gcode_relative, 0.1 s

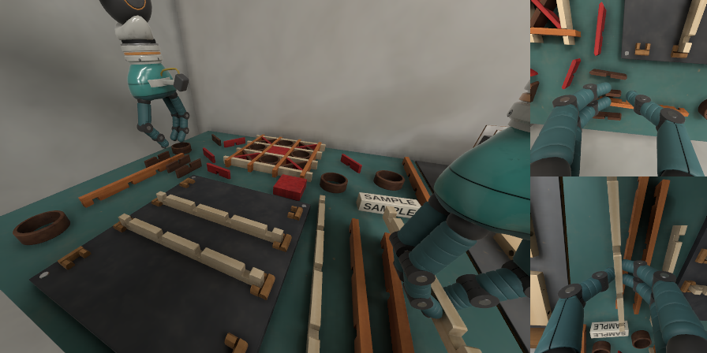R 317 -125 883, -1 5 -100, 4 100 5, 3, tips 0 -11 144, 12 9 146, -12 9 146. L 570 299 921, 7 -1 -100, -97 24 -7, 20, tips 0 19 145, 12 -18 147, -12 -18 147. Base. Head 10 30. Camera 197 15 1059, 85 15 -50, 17 -99 0

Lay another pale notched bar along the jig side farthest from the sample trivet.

T1 G91 G1 X-2.9 Y23.0 Z1.0 A0.0 B0.1 C6.3 S0.0
T2 G91 G1 X0.0 Y0.0 Z0.0 A0.0 B0.0 C0.0 S20.6
